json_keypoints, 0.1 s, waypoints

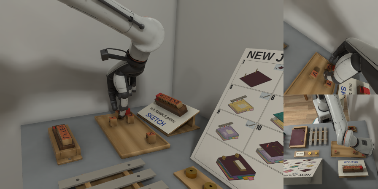R 709 94 42, 1 4 -100, 33 94 4, 22, tips 21 36 177, 21 96 178, 9 62 105, -14 57 94, -30 56 84. Base. Camera 223 -442 295, 72 64 -27, 66 -75 2
{"arm": {"points": [708.3, 89.4, 162.1, 702.2, 74.4, 41.4, 716.1, 113.7, 43.0], "thumb": [21.2, 36.3, 176.7], "index": [21.3, 96.4, 178.2], "middle": [9.1, 62.1, 105.2], "ring": [-14.1, 57.1, 93.8], "little": [-30.2, 55.8, 84.4]}, "base": [0.0, 0.0, 0.000]}

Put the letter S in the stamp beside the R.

{"arm": {"points": [707.9, 90.0, 159.7, 703.5, 80.0, 39.1, 714.3, 109.4, 40.4], "thumb": [21.3, 43.1, 176.7], "index": [21.5, 87.0, 178.3], "middle": [9.1, 62.4, 105.0], "ring": [-14.2, 57.2, 94.0], "little": [-30.2, 55.9, 83.8]}, "base": [-0.1, 0.0, 0.000]}
